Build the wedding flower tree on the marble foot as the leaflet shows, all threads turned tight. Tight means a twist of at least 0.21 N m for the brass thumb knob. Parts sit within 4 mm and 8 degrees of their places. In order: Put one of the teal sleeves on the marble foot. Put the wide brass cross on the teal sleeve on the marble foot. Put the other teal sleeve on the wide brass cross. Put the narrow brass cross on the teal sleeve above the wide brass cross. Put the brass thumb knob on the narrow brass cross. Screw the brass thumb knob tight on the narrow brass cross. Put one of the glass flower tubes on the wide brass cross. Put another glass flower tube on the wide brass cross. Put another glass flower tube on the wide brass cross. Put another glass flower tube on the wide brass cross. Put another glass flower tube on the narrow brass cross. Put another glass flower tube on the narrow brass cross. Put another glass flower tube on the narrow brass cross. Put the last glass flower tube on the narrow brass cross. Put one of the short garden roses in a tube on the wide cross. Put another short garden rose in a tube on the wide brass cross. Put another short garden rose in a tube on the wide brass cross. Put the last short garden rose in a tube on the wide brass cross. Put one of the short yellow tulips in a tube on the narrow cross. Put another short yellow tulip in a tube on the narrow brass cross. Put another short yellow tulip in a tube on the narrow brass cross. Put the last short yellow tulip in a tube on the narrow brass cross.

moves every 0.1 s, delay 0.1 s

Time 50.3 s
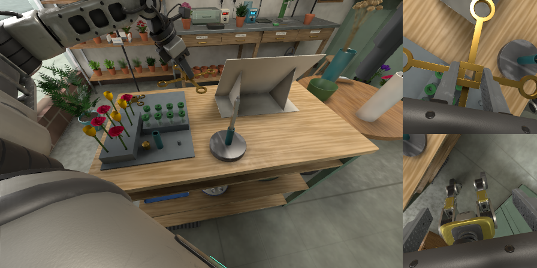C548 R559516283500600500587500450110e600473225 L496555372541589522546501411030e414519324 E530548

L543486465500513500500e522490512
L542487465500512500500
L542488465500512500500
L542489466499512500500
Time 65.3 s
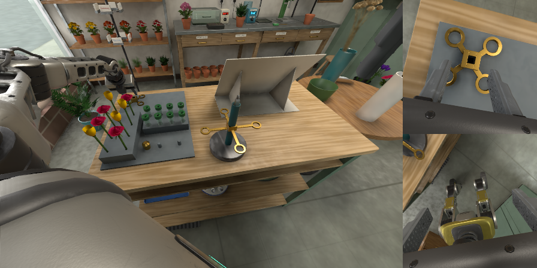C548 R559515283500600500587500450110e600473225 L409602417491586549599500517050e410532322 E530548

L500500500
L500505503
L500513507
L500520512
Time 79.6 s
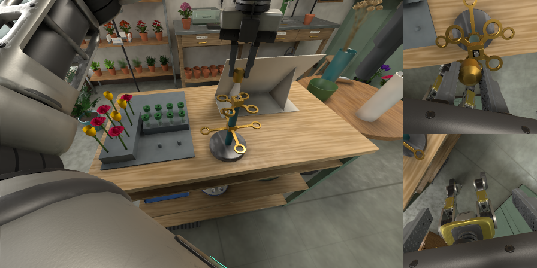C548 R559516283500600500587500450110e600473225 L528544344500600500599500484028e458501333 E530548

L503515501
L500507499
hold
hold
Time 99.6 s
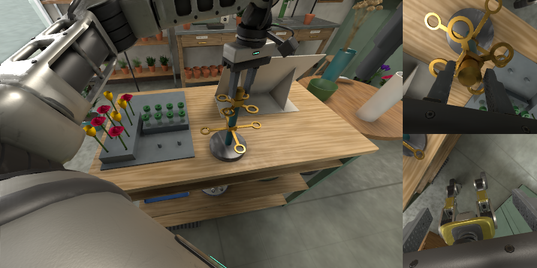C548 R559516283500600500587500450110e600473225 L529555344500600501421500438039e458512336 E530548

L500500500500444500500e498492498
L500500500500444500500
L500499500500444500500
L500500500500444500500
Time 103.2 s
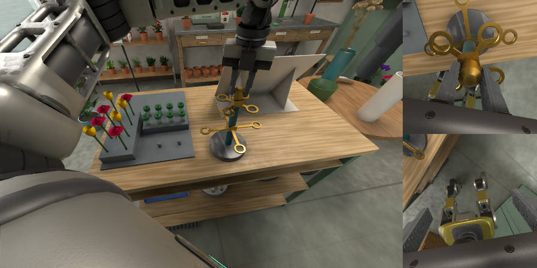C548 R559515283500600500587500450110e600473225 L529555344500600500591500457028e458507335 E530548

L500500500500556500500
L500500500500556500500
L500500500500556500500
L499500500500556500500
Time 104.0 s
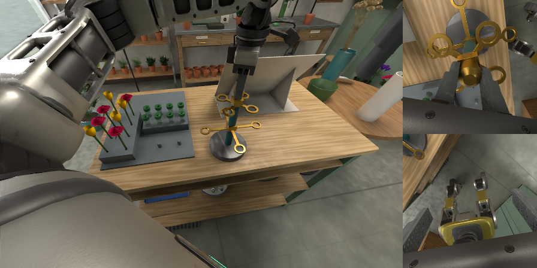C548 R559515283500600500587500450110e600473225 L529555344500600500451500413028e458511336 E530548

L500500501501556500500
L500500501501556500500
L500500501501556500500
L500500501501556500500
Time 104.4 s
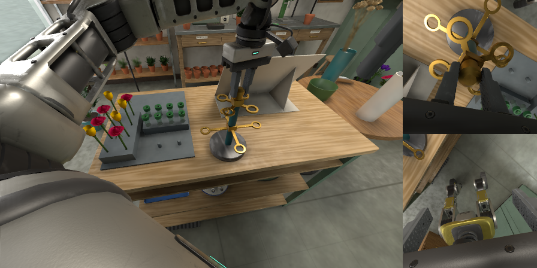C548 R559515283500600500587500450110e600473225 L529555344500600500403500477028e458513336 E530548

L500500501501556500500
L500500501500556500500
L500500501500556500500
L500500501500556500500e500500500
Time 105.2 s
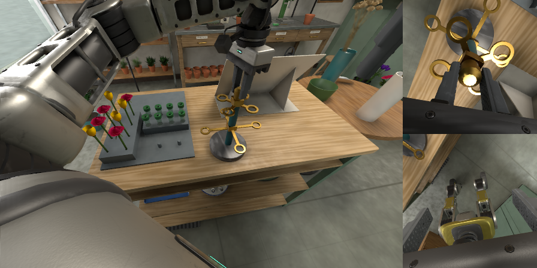C548 R559515283500600500587500450110e600473225 L529556344500600500463500593028e459515337 E530548

hold
L500500500500500500511
hold
L500500500
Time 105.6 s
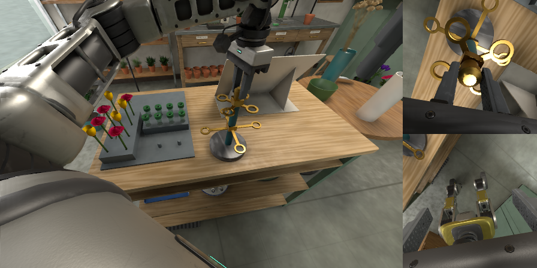C548 R559515283500600500587500450110e600473225 L529556344500600500464500593039e459515336 E530548

hold
L500500500500487500500
L500500500500465500500
L500500500500450500500
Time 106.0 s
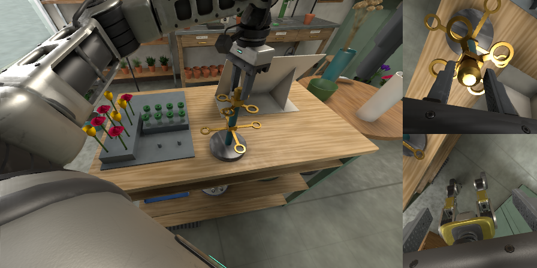C548 R559515283500600500587500450110e600473225 L529555344500600500443500582039e459515336 E530548

L500500500500445500500
L500500500500444500500
L500500500500444500500e499494499
L500500500500444500500
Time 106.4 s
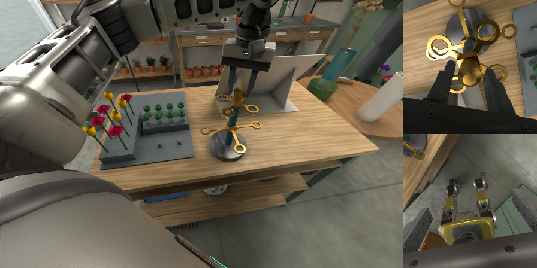C548 R559515283500600500587500450110e600473225 L529556344500600500401500516039e459514336 E530548

L500500500501444500500
L500501500500444500500
L500500500500444499500
L500499500500444500500
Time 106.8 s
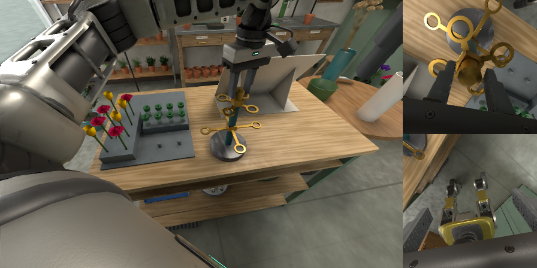C548 R559515283500600500587500450110e600473225 L529556344500600500415500447039e458513336 E530548

L500500500500444500500
L500500500500444500500e500494499
L500500500500444500500
L500500500500444500500
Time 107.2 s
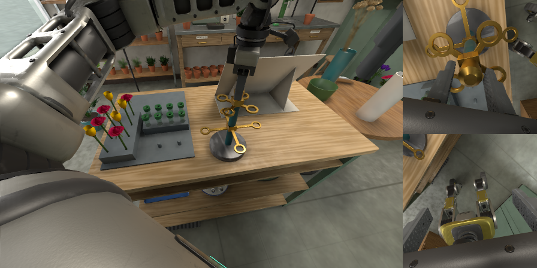C548 R558516283500600500587500450110e600473225 L529556344500600500481500402039e458511336 E530548

L500500500500444500500
L500500500501444500500
L500500500501444500500e499492498
L500500499500444500500
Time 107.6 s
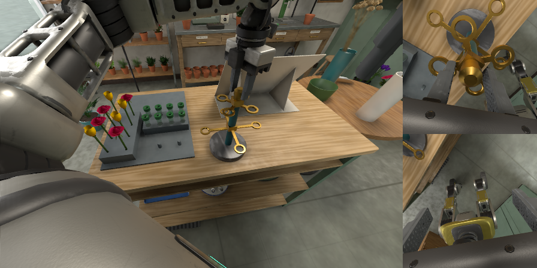C548 R559516283500600500587500450110e600473225 L529556344500600501567501426039e458508335 E530548

L500499500500444499500
L500500500500444499500
L500500500500444500500
L500500500500444500500
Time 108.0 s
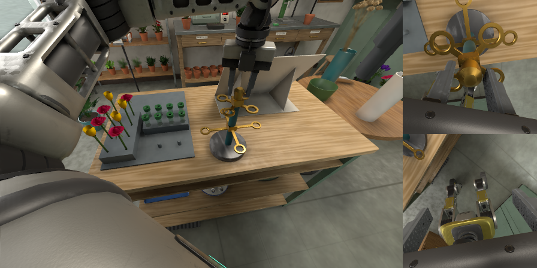C548 R559516283500600500587500450110e600473225 L529556344500600500600500499039e458506335 E530548

L501500500500444500500e501491497
L500500500500444500500
L500500500500444500500
L500500500500444500500
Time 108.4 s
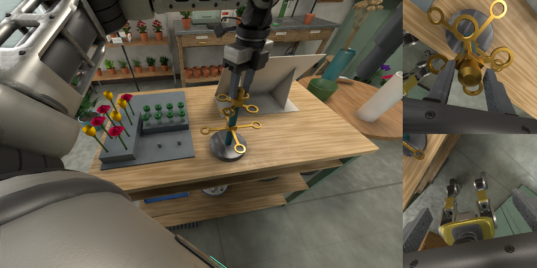C548 R559515283500600500587500450110e600473225 L529556344500600501569500573039e458503334 E530548

L500500500500444500500
L500500500500456500500
L500500500500478500500
hold
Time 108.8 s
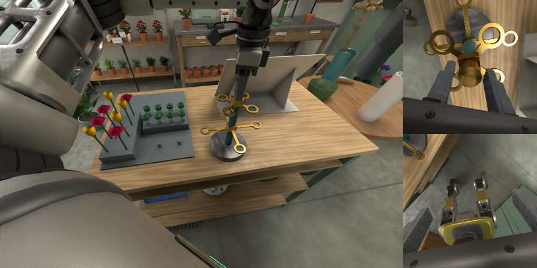C548 R559515283500600500587500450110e600473225 L529556344500600500515500599039e458501333 E530548

L500500500500499500500
L500500500500500500461
hold
hold
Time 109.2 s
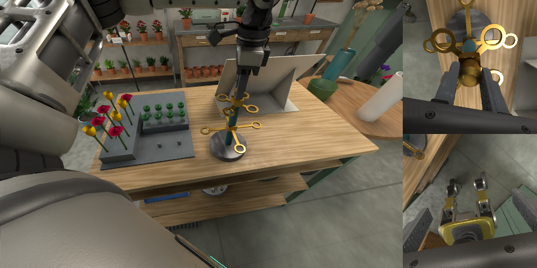C548 R559515283500600500587500450110e600473225 L529556344500600500515500599028e458501333 E530548

hold
L500500500500511500500
L500500500500532500500
L500500500500547500500
L500500500500552500500
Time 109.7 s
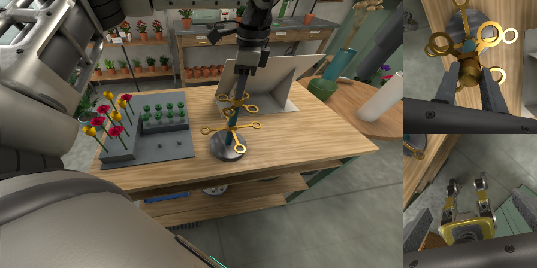C548 R559515283500600500587500450110e600473225 L529556344500600500544500590028e458503333 E530548

L500500500500552500500
L500500500500552500500e500503501
L500500500500553500500
L500500500500553500500
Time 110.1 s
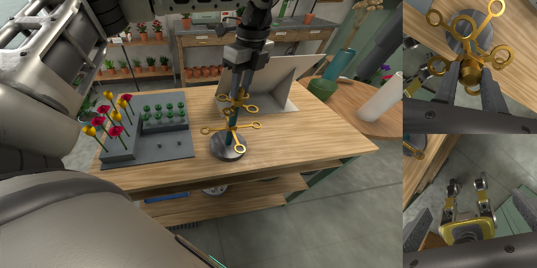C548 R559515283500600500587500450110e600473225 L529556344500600501594500535028e458505334 E530548

L500500500500552500500
L500500500500552501500
L500500500500553501500
L500500500500553501500
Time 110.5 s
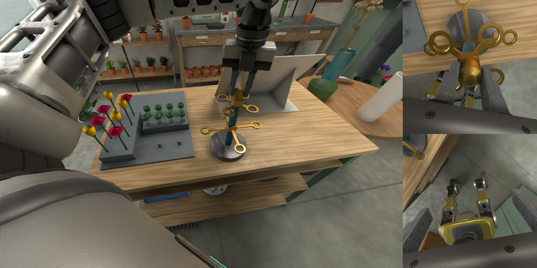C548 R559515283500600500587500450110e600473225 L529556344500600500592500460028e458508335 E530548

L500500500500552501500
L500500500500552501500e500501500
L500500500500553501500
L500500500500553501500
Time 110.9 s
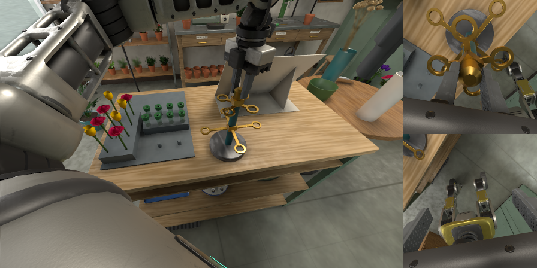C548 R559515283500600500587500450110e600473225 L529556344500600500538500407028e458509335 E530548

L500500500500553501500
L500500500501552500500
L500500500501552500500
L500500500500553500500
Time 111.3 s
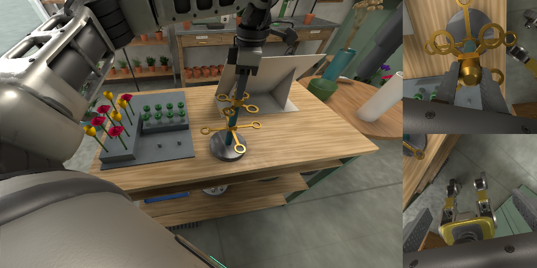C548 R559515283500600500587500450110e600473225 L529556344500600500463500407028e458512336 E530548

L500500500500549500500
L500500500500541500500
L500500500500535500500
L500500500500533500500e500499500
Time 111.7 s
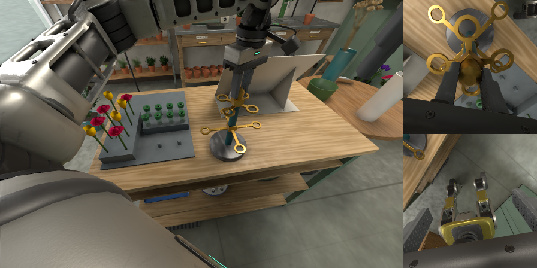C548 R559515283500600500587500450110e600473225 L529556344500600500413500450028e458513336 E530548

L500500500500533500500
L500500500500534500500
L500500500500527500500
L500500500500514500500
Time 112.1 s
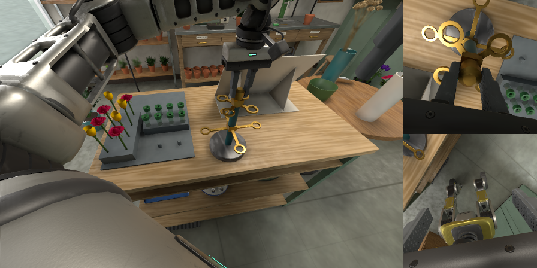C548 R559516283500600500587500450110e600473225 L529556344500600500400500495028e458514336 E530548

hold
hold
L500500500500502500524
hold
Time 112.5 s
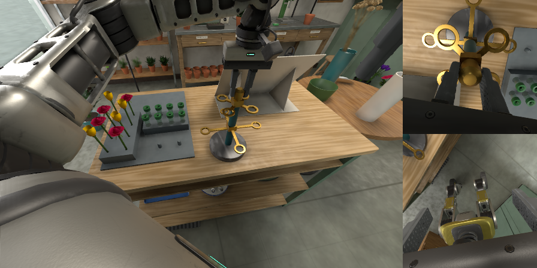C548 R559516283500600500587500450110e600473225 L529556344500600500400500500028e458514336 E530548

hold
hold
L500499500
L500490500
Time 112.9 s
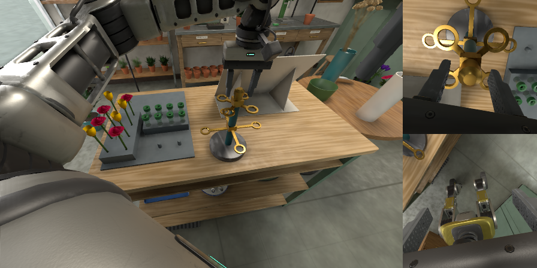C548 R559516283500600500587500450110e600473225 L529556344500600500400500502052e459514336 E530548

L498479500500499500500
L491473502500495500500
L481475506499491500500e485482496
L470492509497486500500e473489497
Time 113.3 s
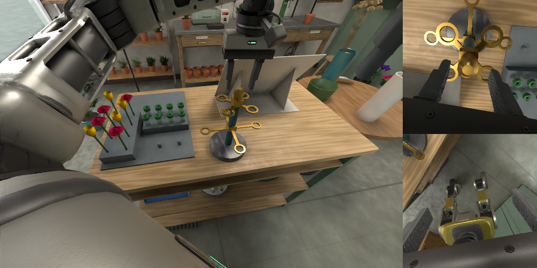C548 R559516283500600500587500450110e600473225 L527547344500600500400500498052e456508335 E530548

L463510512497483499500e462501498
L460521512497482499500
L460523512497481499500
L461524512497481500500
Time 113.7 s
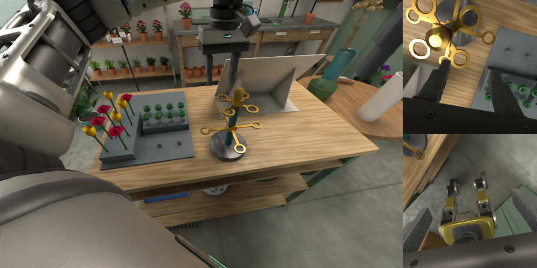C548 R559515283500600500587500450110e600473225 L513550348502600496403501476052e444509334 E530548

L461524512497481499491
L461524512497481499500
L461523513497482499500
L461523513497482498500
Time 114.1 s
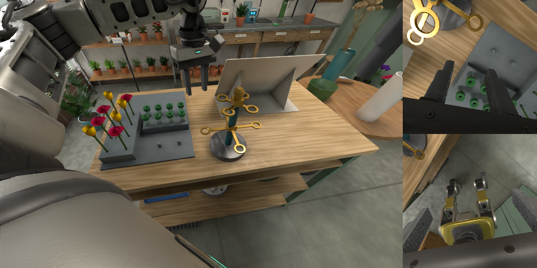C548 R559515283500600500587500450110e600473225 L494562354505600492415500447043e424518330 E530548

L461523513498481498500
L461523512498481498500
L462523512498482498500
L462523513498482498500
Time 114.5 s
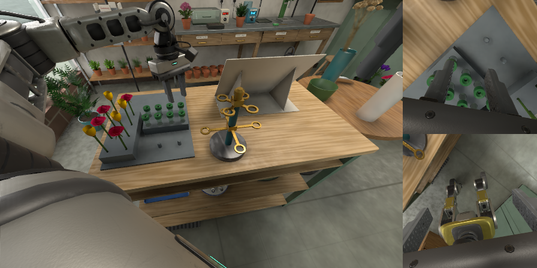C548 R559515283500600500587500450110e600473225 L478571360511599491433500426043e411523323 E530548

L462523513498481498500
L462522513499482497500
L465521512499484497500
L473516509499487498500
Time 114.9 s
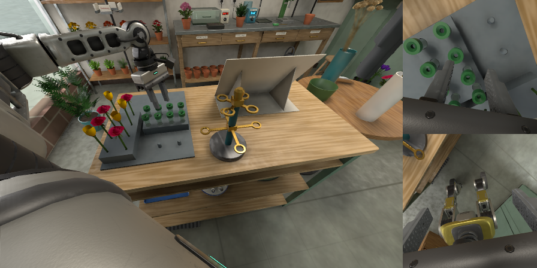C548 R559515283500600500587500450110e600473225 L462581365517598492455500411043e403526316 E530548

L482511506499491499500
L491505504500495500500
L496502501
hold
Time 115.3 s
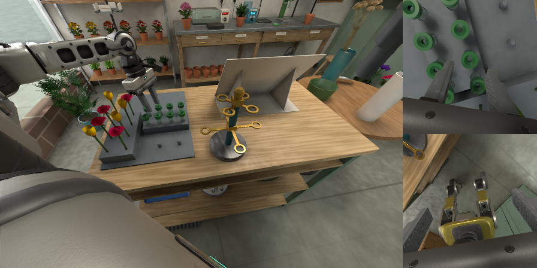C548 R559515283500600500587500450110e600473225 L455585368519598493466500406043e401527314 E530548

hold
L503509499
L505519499500501499500
L505525498
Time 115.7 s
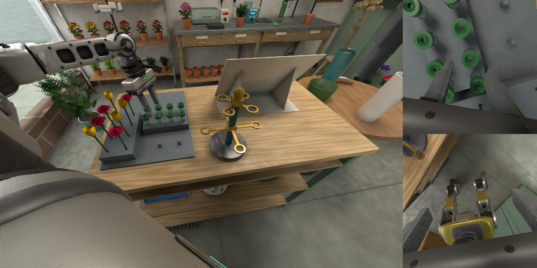C548 R559515283500600500587500450110e600473225 L455588367519598493466500406043e401528314 E530548

L505524498
L504518499
L502511500
hold
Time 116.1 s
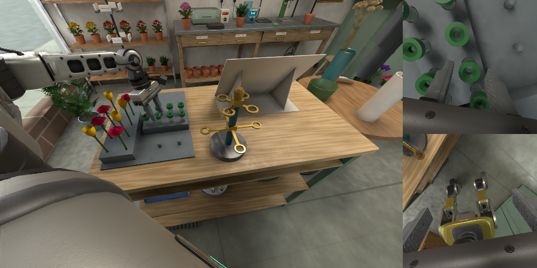C548 R559515283500600500587500450110e600473225 L457597367520598493465500406043e402529315 E530548

L500501500
hold
L500500500500500500460
L500500500500500500460
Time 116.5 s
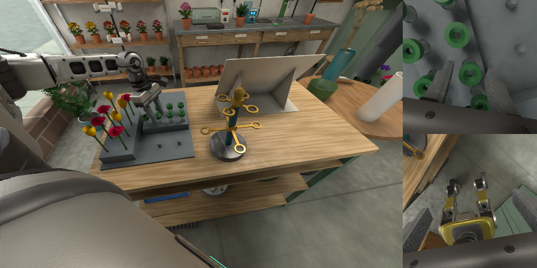C548 R559515283500600500587500450110e600473225 L457597367520598493465500406041e402529315 E530548

L500500500500500500460
hold
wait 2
L500490500
L500479500
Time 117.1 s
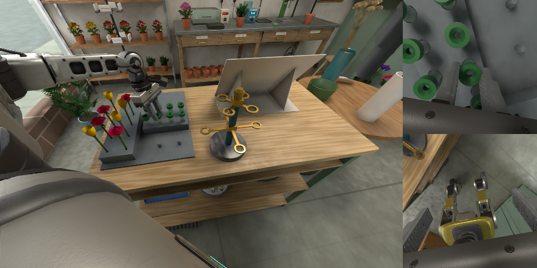C548 R559515283500600500587500450110e600473225 L457596367520598493465500406027e402529315 E530548

L501472500
Re500500500 L502469499e499492499
L507464496500499500500e500491500
L514460492500498500500
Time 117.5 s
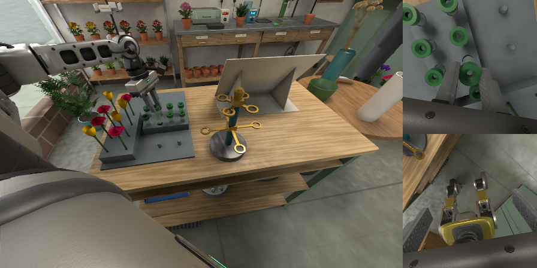C548 R559515283500600500587500450110e600473225 L459583366520598493466501406027e401526314 E530548

L524463486500497500500
L534469482499496500500
L541477478499495500500
L544483476500494500500
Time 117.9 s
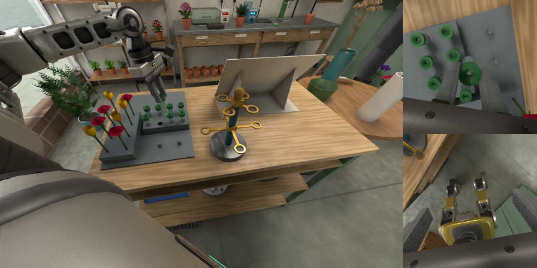C548 R559516283500600500587500450110e600473225 L472569359520598494471500404027e404524318 E530548

L545488475500494500500
L546491475500494500500e521490516
L546494475500494500500
L545496475500494499500
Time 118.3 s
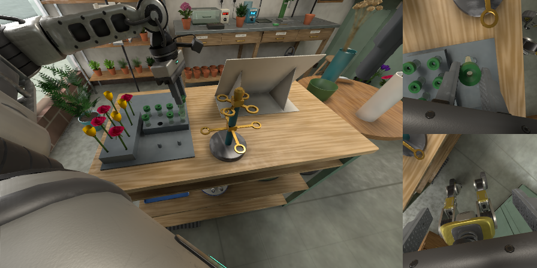C548 R559516283500600500587500450110e600473225 L491565348520598497480501402027e413520324 E530548

L541500477499495499500
L535505481499496499500
L522508488500497500500
L511509494
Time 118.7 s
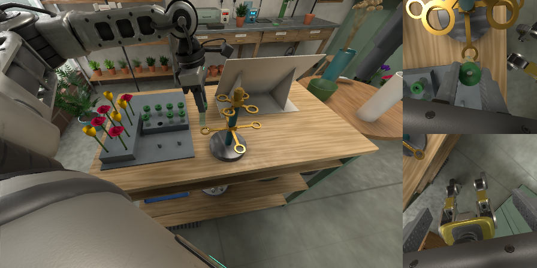C548 R559516283500600500587500450110e600473225 L505567340520598497486500401027e423519330 E530548

L503506498
hold
L500500500
hold
L500501500
L499505501
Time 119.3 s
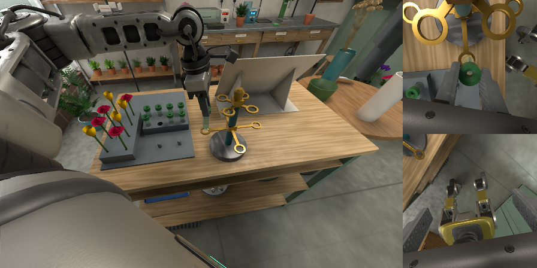C548 R559516283500600500587500450110e600473225 L506568339521598498486500401027e424520330 E530548

L499510502500500499500
L499514501
L499516500
L500522500e499505500
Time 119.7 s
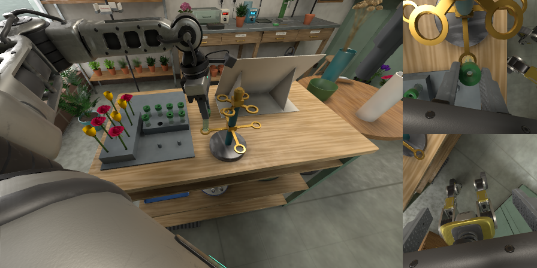C548 R559516283500600500587500450110e600473225 L506573340521598498486501401027e423522330 E530548

L500528500e502507501
L500530500e502509501
L500528500e502509501
L500520500e502507501
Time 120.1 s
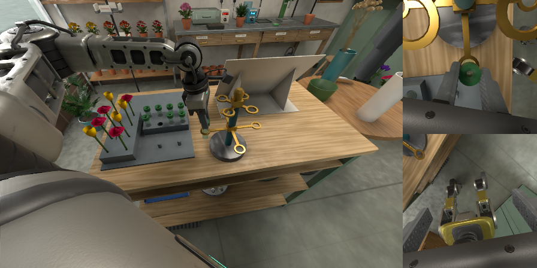C548 R559516283500600500586500450110e600473225 L506584340521598497486500401027e423525330 E530548

L500511500e501503500
L500505500
hold
hold
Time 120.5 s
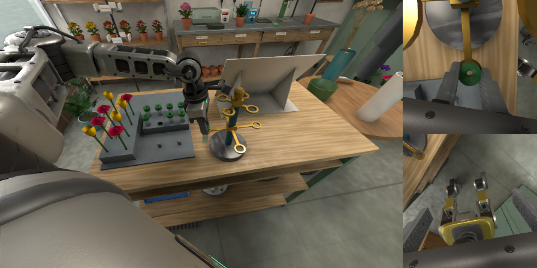C548 R559515283500600500586500450110e600473225 L506589340521598498486501401027e424526331 E530548

hold
L500500499500500500516
hold
hold
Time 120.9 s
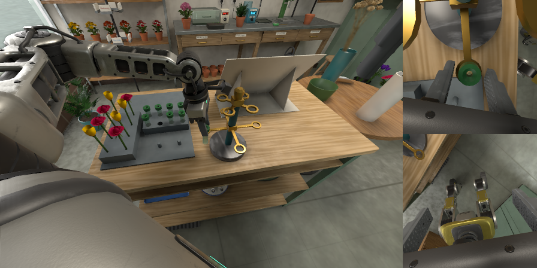C548 R559515283500600500587500450110e600473225 L506589340522598498486501401043e424526330 E530548

hold
L498494501
L496484501
L490474504
L480468510500498499500
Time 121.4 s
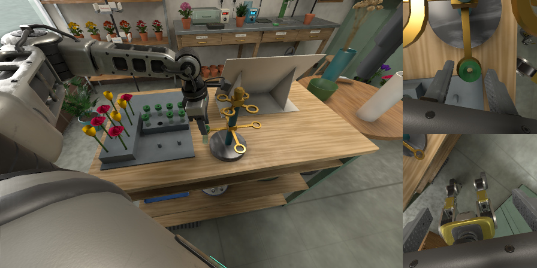C548 R559515283500600500587500450110e600473225 L505584340521598498486501401043e421524329 E530548

L470475519499496497500
L462491527499494496500
L458504532499493495500
L457508533500493495500
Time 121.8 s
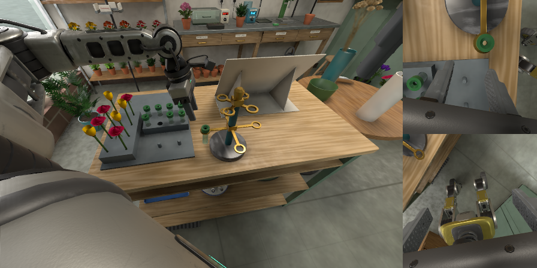C548 R559515283500600500587500450110e600473225 L491577349526597498493500400043e409524321 E530548

L457509532500493495500
L457510532500493495500
L457510533501493496500
L457510533501492496500
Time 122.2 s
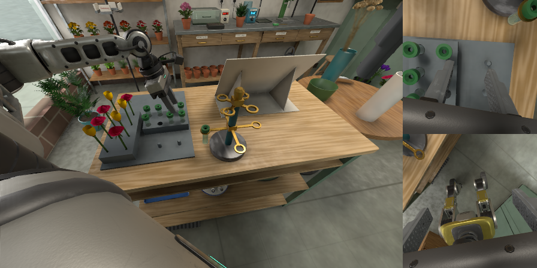C548 R559515283500600500587500450110e600473225 L473581363534594501503500400043e400527314 E530548

L458509533501492495500
L460509531501493495500
L466507526501495496500
L474505520500496497500
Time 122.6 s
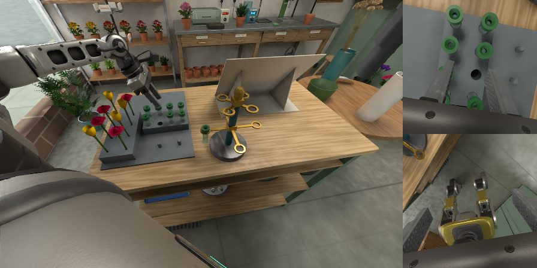C548 R559515283500600500587500450110e600473225 L456584376540591506514500401043e398528311 E530548

L484503512500497499500
L494502505
hold
hold
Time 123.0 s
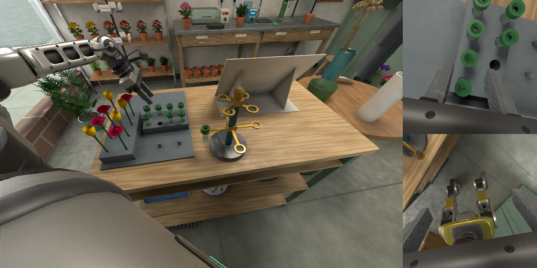C548 R559515283500600500587500450110e600473225 L450585381542591507517500401043e398528311 E530548

hold
L504508501
L509517502
L511523502e506501508
